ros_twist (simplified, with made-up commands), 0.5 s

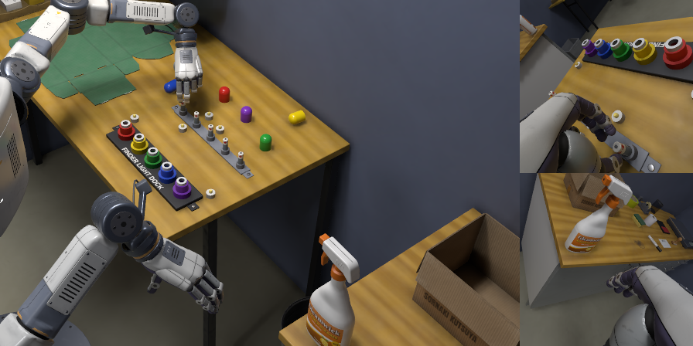R 565 -268 306, 0 0 -100, 100 0 0, 96, tips 15 -12 123, 21 106 124, 4 106 125, -13 107 122, -28 104 102. L 384 604 74, 1 0 -100, -26 97 0, 23, tips 15 -28 124, 23 -66 125, 6 -66 125, -10 -40 66, -22 -39 59. Base. Camera 747 -1085 1393, -5 73 -69, 99 12 5

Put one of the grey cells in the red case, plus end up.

right_twist: {linear: {x: 0.000, y: 0.000, z: 0.000}, angular: {x: 0.00, y: 0.00, z: 0.00}}
right_gripper: {position: 0.096}
right_thumb: {thumb_x: 0.000, thumb_y: 0.000, thumb_z: 0.000}
right_index: {index_x: 0.000, index_y: 0.000, index_z: 0.000}
right_middle: {middle_x: 0.000, middle_y: 0.000, middle_z: 0.000}
right_ring: {ring_x: 0.000, ring_y: 0.000, ring_z: 0.000}
right_little: {little_x: 0.000, little_y: 0.000, little_z: 0.000}
left_twist: {linear: {x: 0.000, y: 0.001, z: -0.030}, angular: {x: 0.02, y: 0.01, z: 0.00}}
left_gripper: {position: 0.007}
left_thumb: {thumb_x: 0.000, thumb_y: -0.017, thumb_z: 0.000}
left_index: {index_x: 0.000, index_y: 0.016, index_z: 0.000}
left_middle: {middle_x: 0.000, middle_y: 0.020, middle_z: 0.000}
left_ring: {ring_x: 0.000, ring_y: 0.000, ring_z: 0.000}
left_little: {little_x: 0.000, little_y: 0.000, little_z: 0.000}
cmd_vel: {linear: {x: 0.000, y: 0.000}, angular: {z: 0.000}}
